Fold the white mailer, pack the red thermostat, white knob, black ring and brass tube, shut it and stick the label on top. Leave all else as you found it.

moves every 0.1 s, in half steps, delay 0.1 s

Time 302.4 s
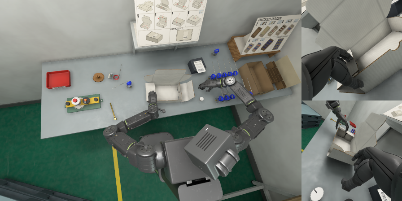C572 R631749354480597491405482524049t514502603i515582605m504546592r491535580l483531566e686690288 L535763336505594533504532405065t513499604i517422605m503421605r489422602l477421590e467725261

Rt499492499i502505499m499534506r499545513l494549513
Rr501525500l496534496
Rr501511498l500514495
Rm500502500 Lm499522499
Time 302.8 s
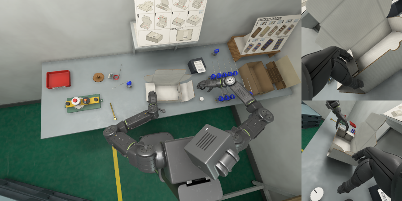C572 R631749354480598491405482524081t513490603i517588605m503589605r489588603l476586587e686690288 L535763336505594533504532405065t513499604i517422605m504422605r489422602l477421590e467725261

Rt500499500
Rr500501500
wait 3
R496518499t500507502i501498501m500498500r500498500l500499501e497502505
R495536497500502498500t500513502i501492501m500492500r500492500l500495503e495506507
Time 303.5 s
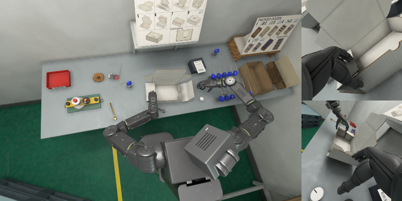C572 R631750354480598491405482524081t513490603i517588605m503590605r490590602l476587586e686690289 L535763336505594533503532405065t513499604i517422605m503422605r489422602l477421590e467725261

R493548497t500516501i500488501m500488500r500488500l500492504
R491552498i500489500m500488500r500488500l500490504
R487552496500502500500t500508499i500491499m500488500r500488500l501490503 Lm500522498
R483552497t500504500i500499500m500497500r500493500l500494502
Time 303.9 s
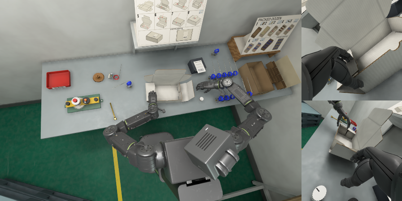C572 R630758353480598491405483525055t513506605i518574606m504575605r490575602l477576591e684693290 L535763336505594533503532405065t513499604i517422605m503422605r489422602l477421590e467725261

R475548497t501520498i500490500m500493500r500495500l500496501
R466542494500502502500t500501500i500497500m500496500
R452528493505500513500t500510499i500494500
R437514492508500529500t499492501i500502500
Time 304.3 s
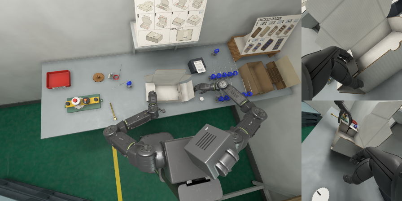C572 R625765353478597491405481526041t513515604i518568606m504570605r490570602l477572592e682697291 L535763336505594533504532405065t513499604i517422605m504422605r489422602l477421590e467725261

R427504491509498539500 Lm499522499
R425500492511496545500
R427498493511492545500
R432498497511488545500m500501500
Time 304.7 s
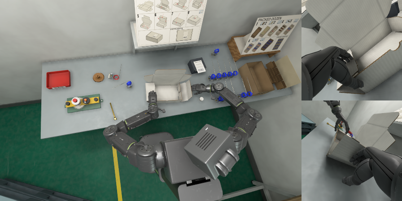C572 R613765352456590496412458522046t512510605i518569606m504569605r490570602l477572592e679705290 L535763336505594533503532405065t513499604i517422605m503422605r489422602l477421590e467725261

R435496498511486545500t500499499e453570499 Lm500522499
R435492498509486545500e445576498
R430490497506486542500e438574497
R424488496504486534500i500503499e438562506
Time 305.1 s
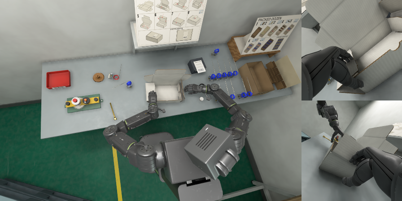C572 R603764352437578496423438513047t512509604i518567606m503570605r490570602l477572592e673713291 L535763336505594533503532405065t513499604i517422605m503422605r489422602l477421590e467725261

R415488494503488516500
R413492492500490498500i500505500
R432496495i500501500
hold
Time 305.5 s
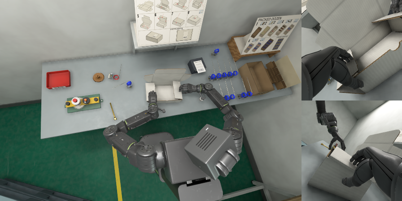C572 R589762351431572492427432507049t512509604i518571605m503570605r490570602l477572592e664721293 L535763336505594533504532405065t513499604i517422605m503422605r489422602l477421590e467725261

R484500499i500499500
Rm500500501
hold
Rt501502501
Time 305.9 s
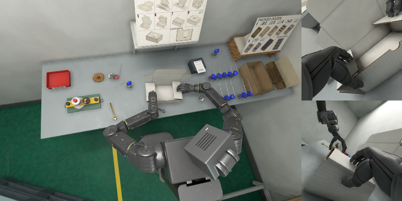C572 R588762351432573492427432507050t512507604i518570605m504570605r490570602l477572592e663721293 L535763336505594533504532405065t513499604i517422605m503422605r489422602l477421590e467725261

R494504499500498488500i500495501r500495500l500496500
R490510502499496472500t500502500i500495500
R489514504496496458500t501500500i500495500r500495500l500496500
R489516504497496450500i500495500r499500500l500496500
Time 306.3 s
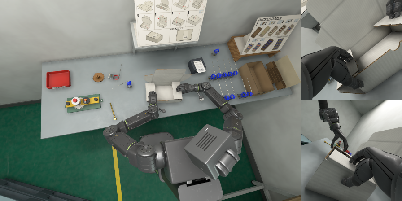C572 R587763351441580490419442506047t512508604i518565605m503570606r490566602l477568592e664719296 L535763336505594533504532405065t513499604i517422605m503422605r489422602l477421590e467725261

R490516502497498450500i500495500m500500499r500501500l500496500
R494514501498498456500i500498500l500496500
R498514500499498462500t500509499i500497499m500497499r500499500
R500516500500496465500t500509500
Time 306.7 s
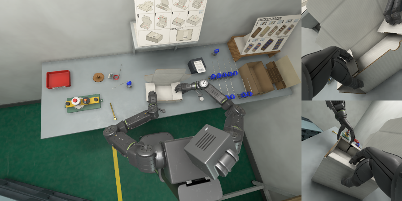C572 R587766352464592488407464506044t513509604i518562605m504569605r490567602l477563592e664713300 L535763336505594533503532405065t513499604i517422605m504422605r489422602l477421590e467725261

R502520498500492467500t500508500i500497500m500496500l500498500e491476526
R502524498500490469500t500506500i500496500m500496500l500497500e485480527
R502530498500490469500i500495500m500496500r500499500l500497500
R502536498499494472500t500505499i500494499m500496500l500496500
